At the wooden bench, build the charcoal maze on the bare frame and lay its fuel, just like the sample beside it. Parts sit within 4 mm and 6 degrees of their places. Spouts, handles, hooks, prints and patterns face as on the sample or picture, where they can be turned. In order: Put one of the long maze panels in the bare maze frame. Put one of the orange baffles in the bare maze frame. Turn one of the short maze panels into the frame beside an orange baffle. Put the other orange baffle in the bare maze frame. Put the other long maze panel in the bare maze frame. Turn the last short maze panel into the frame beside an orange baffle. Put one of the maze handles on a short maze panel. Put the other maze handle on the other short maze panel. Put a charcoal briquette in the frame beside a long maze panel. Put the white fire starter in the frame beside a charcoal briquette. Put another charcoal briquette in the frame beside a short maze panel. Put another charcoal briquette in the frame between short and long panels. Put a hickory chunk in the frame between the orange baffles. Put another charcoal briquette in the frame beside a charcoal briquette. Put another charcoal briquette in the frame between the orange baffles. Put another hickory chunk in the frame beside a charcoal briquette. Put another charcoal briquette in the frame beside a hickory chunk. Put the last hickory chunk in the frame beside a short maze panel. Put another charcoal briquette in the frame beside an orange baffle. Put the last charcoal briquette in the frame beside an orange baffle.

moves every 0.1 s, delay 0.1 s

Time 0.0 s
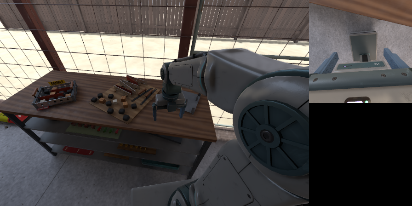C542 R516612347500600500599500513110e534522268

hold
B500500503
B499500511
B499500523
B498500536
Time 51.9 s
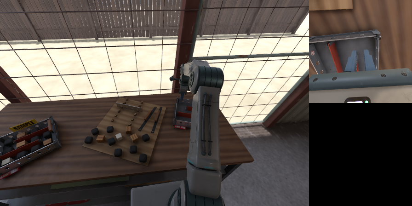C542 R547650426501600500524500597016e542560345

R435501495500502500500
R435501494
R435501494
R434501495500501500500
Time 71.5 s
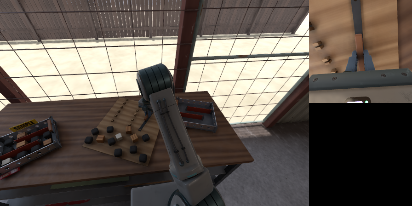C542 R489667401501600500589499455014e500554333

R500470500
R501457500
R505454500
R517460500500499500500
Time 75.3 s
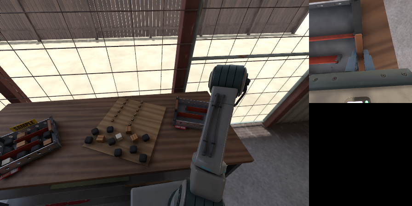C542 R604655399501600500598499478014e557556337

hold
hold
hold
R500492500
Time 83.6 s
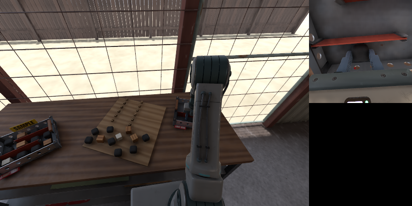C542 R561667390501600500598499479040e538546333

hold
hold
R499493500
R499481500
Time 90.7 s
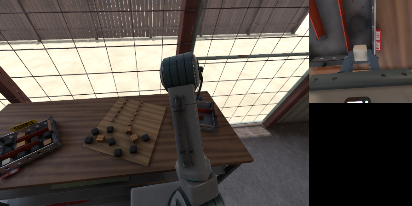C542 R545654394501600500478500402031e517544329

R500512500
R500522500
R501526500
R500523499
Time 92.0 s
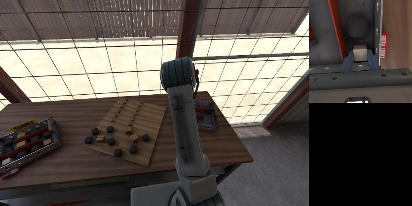C542 R546668394501600500478500402040e517550335

hold
R500493500
R500481500
R500468500
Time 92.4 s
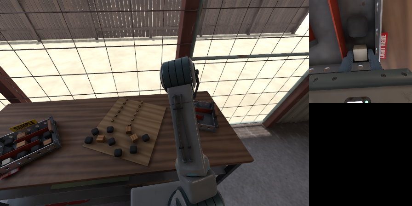C542 R546667394501600500478500402036e517550335

R499459500
R494459498
R484466494500499500500
R471477489500497500500
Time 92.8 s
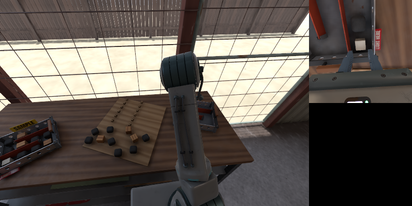C542 R545651393501600501478501402036e517543327

R457486483499493500500
R446495479499490500518
R441501477500488500500
R440505476500488500500
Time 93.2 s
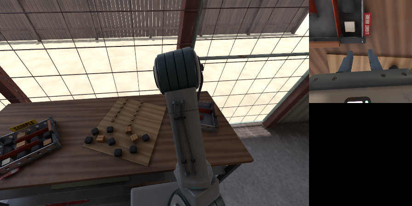C542 R528644387501600500488500401045e512537316

R440507476500487500500
R440508477500487500500
R440508477500487500500
R440508477500487501500
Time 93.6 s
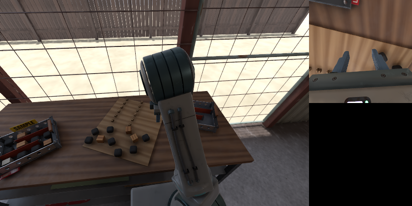C542 R502647377501600501506501400054e505534308

R440508476499487501500
R440507476499487500500
R440507477500487500500
R440508477500487500500
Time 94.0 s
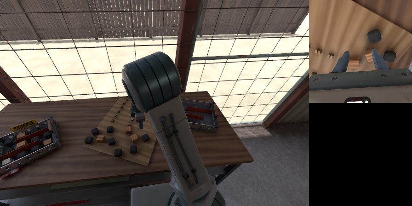C542 R476650367501600500526500403054e497535303

R440509477500487501500
R443509477500489501500
R447509479500490501500
R456511482500493500500
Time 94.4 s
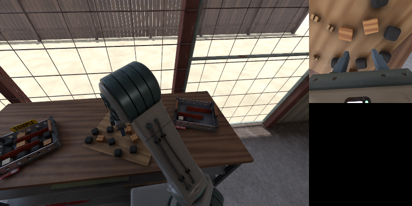C542 R451654358500600501543500410054e487539300

R468512487500496500500
R481509493
R493504498
hold
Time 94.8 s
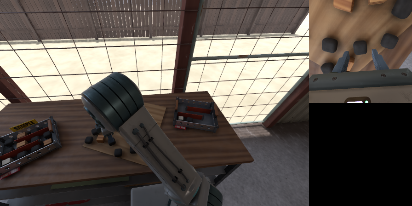C542 R437659352501600501549500413054e479544299

hold
hold
R500509500
R500517499
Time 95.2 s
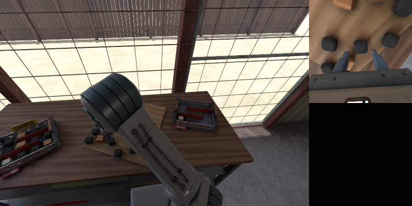C542 R436659352500600501549500413054e479544299

R500520500
R500516500
R501513500
R501510500
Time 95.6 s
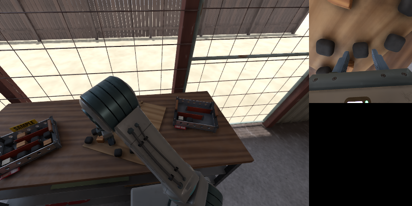C542 R436666352500600501549500413054e476548302

R501506501
hold
R500500500
R500500499500500500483
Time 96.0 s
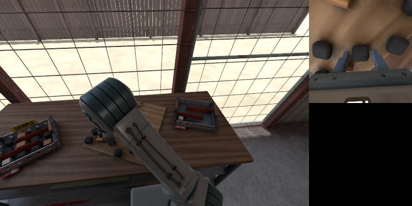C542 R436669352500600501549500413054e475549303

hold
hold
hold
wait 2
R501486501
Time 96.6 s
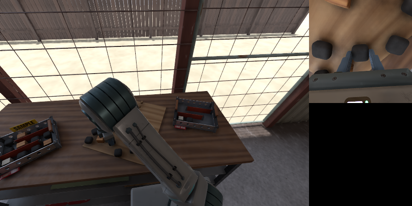C542 R436669352500600501549500413040e475549302

R503472502
R512464507500501500500
R525465513500502500500
R540470522500505500500
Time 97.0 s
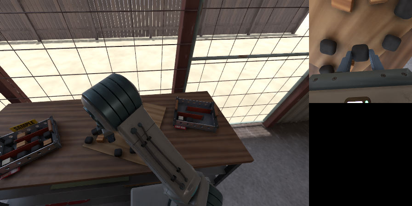C542 R438660353500600501549501413040e479544300

R551475527500509500500
R557481530500511500500
R559486532500512500500
R559488532500512499500
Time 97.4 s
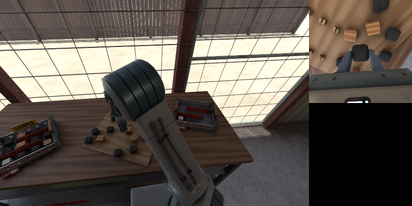C542 R458649363500600501538501408040e491537301

R559488532500512499500
R559488532500512500500e516499512
R560488532500512500500
R559489532500512500500
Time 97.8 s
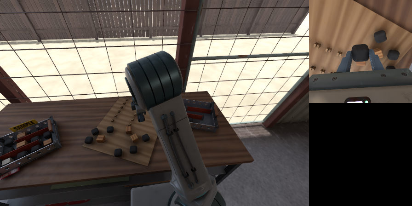C542 R484643377500600501521501402040e500535306

R559488532500512500500
R559488531500512499500
R559488531500511499500
R559489532500511500500
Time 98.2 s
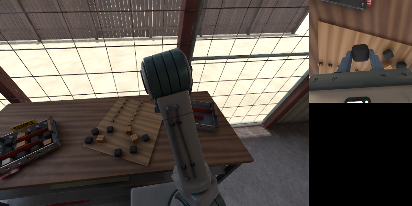C542 R509638390500600500504500400040e506537314

R560490532500512500500
R559494531500512500500
R555499530501510500500
R545509525501507500500
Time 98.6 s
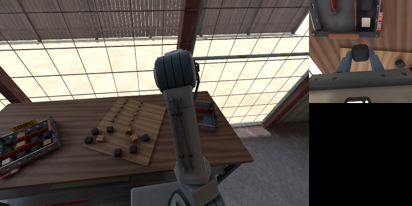C542 R534634403500600499486500401040e514542325

R534519517500505499500
R518531509
R507538504
R501537501501500500500
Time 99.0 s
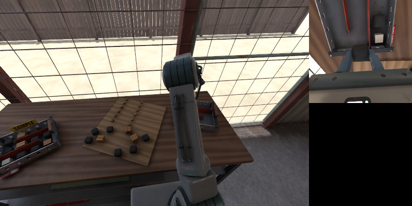C542 R549642411501600500479500402040e519550336

R500530500
R500517499
hold
hold
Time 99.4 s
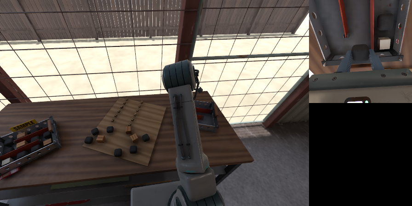C542 R550654412501600500479500402040e520554340

hold
R500512500
R500523500
R500527500
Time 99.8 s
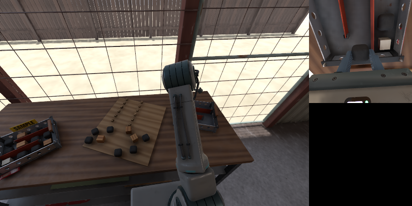C542 R550654412501600501479501402040e520555340

R500523500
R500518499
R500513500
R500507500
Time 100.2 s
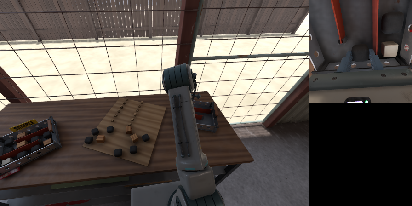C542 R550666412501600500479500402040e520559344

hold
hold
R500501500500500500510
R500501500500500500505
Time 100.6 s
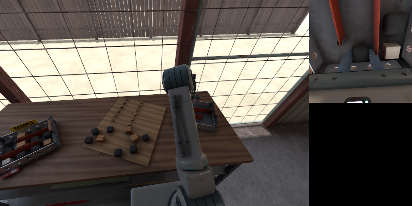C542 R550667412501600500479501402040e520560345

hold
hold
R500491499
R500478500
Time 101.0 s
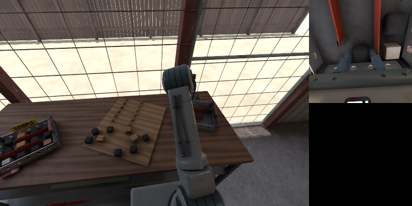C542 R550668412501600500479501402045e520560345

R500465500
R498457500
R491458497
R480466494
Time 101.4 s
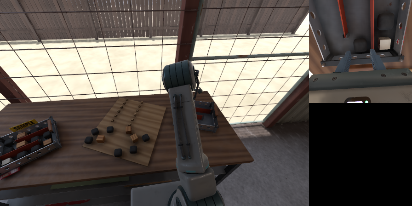C542 R549652411501600501479501402045e520554340

R464478489499498500509
R449489484499496500500
R439497480500495500500e471488477
R435503479500494500500
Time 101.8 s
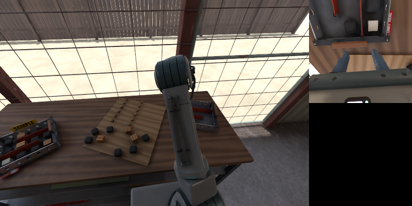C542 R532644406501600500482500402054e513547331

R435506479500494500500
R435508479500494500500
R435507479500494500500
R435507479500494500500
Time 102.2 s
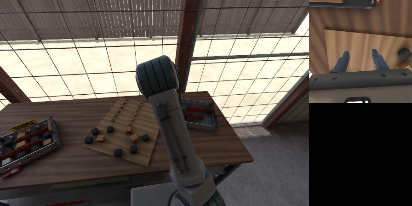C542 R504647397501600501491501400054e501544322

R435508479500494501500
R435508479500494501500
R435507479499494500500
R435507479499494500500
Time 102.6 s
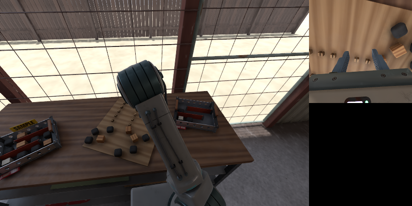C542 R476650388500600501500501400054e491545316

R435508479500494500500
R436508479500494501500
R437508480500494501500
R441509481500495500500
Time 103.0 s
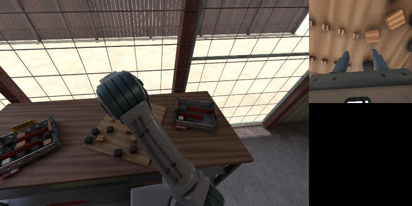C542 R448653380500600500509500400054e480549311

R450511484500496500500
R464512489
R480509494
R492504497
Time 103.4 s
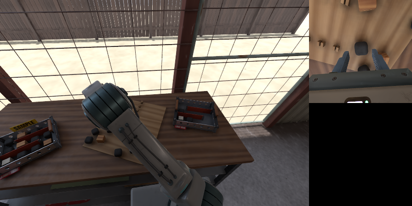C542 R429658374501600500513500401054e470556309

hold
hold
hold
hold
R501509500
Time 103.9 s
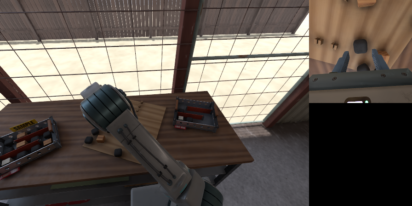C542 R428658373500600500513500401054e469557309

R501518500
R500520500
R500516500
R501513500
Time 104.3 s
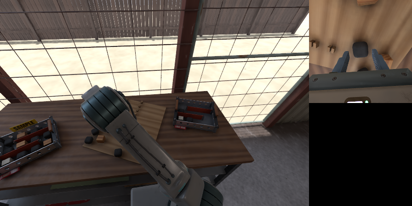C542 R428665373500600500513500401054e468560310

R501511500
R500506500
R500502500
hold
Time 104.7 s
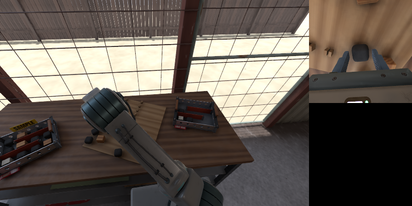C542 R428669373500600500513500401054e467562311

R500500500500500500482
hold
hold
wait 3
R501487500
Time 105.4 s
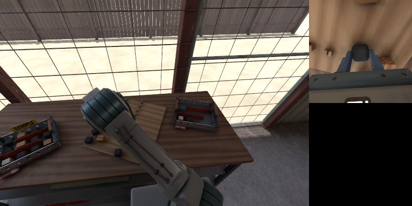C542 R428669373500600500513500401040e467562311

R503473501
R512465506
R524466511500501500500
R539471518500502500500
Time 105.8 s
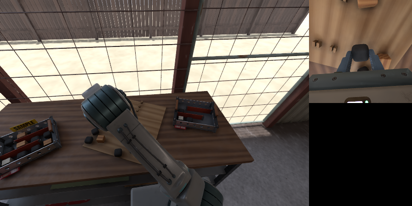C542 R430660374500600501514501401040e470557310

R550475523500504500500
R557481526500505500500
R559486527500505500500
R559489527500505499500
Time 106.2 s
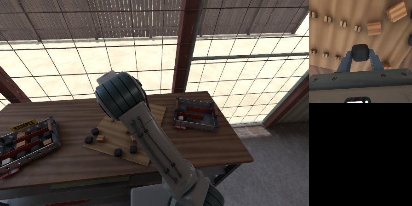C542 R450649383500600501508501400040e480549312

R560489527500505499500
R560489527500505500500
R559489527500505500500
R559489527500505500500e519501516
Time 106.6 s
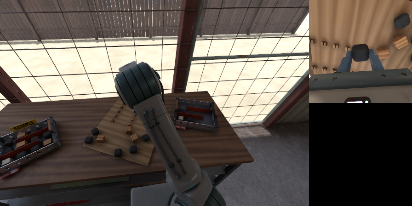C542 R476644394500600501501501400040e491546318

R559489527500505500500
R560489527500505499500
R560489528500506499500
R559490527500506500500
